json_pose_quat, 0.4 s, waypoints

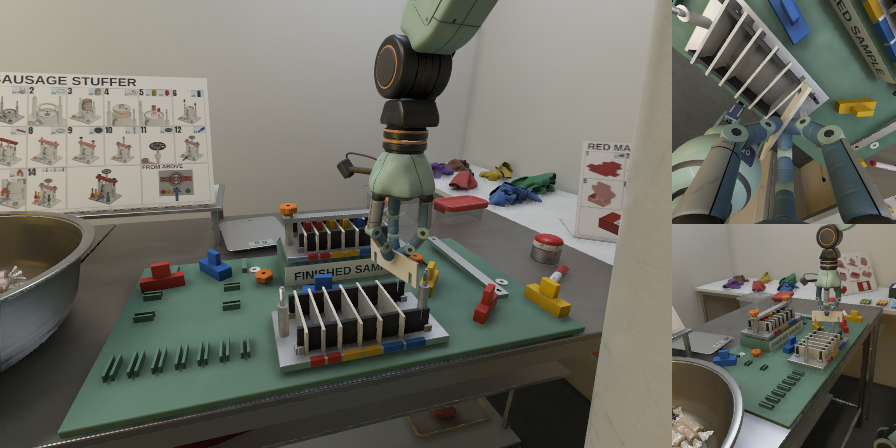R 335 3 1011, 0 1 -100, 14 -99 -1, 2, tips 0 -11 147, 6 5 145, -6 5 146. Base. Camera -62 267 1225, 86 -36 -35, -38 -92 2
{"arm": {"position": [0.335, 0.003, 1.011], "rotation": [0.003, -0.998, -0.068, -0.002], "gripper": 0.002, "thumb": [0.000, -0.011, 0.147], "index": [0.006, 0.005, 0.145], "middle": [-0.006, 0.005, 0.146]}, "base": [0.000, 0.000, 0.000]}

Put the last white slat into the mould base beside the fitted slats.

{"arm": {"position": [0.331, -0.032, 0.974], "rotation": [-0.002, -0.998, 0.059, -0.004], "gripper": 0.000, "thumb": [0.000, -0.002, 0.143], "index": [0.000, -0.001, 0.141], "middle": [0.001, 0.000, 0.141]}}
